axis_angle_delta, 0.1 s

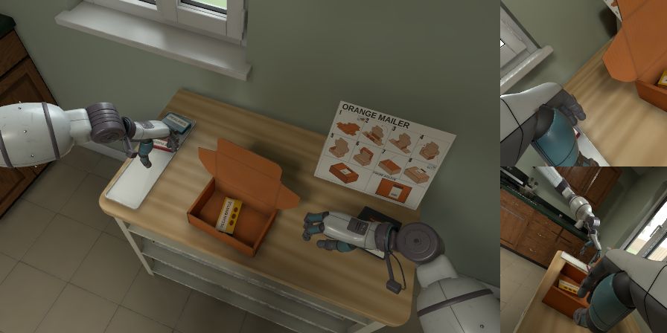R 617 -244 1011, 6 37 -93, 16 91 37, 20, tips 21 38 153, 30 78 155, 6 78 155. L 753 287 934, 0 0 -100, -92 39 0, 76, tips 21 -10 153, 29 -106 155, 6 -106 155. Base. Camera 224 -156 1823, 55 15 -82, 34 -94 6

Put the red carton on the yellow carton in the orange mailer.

right position: 0.0 0.0 0.0; gripper: 2.0; thumb: 0.0 0.0 0.0; index: 0.0 0.0 0.0; middle: 0.0 0.0 0.0
left position: 3.3 2.1 -0.8; rotation: 0.06 -0.06 1.00 9.0; gripper: 7.6; thumb: 0.0 0.0 0.0; index: 0.0 0.0 0.0; middle: 0.0 0.0 0.0
base: 0.0 0.0 0.0
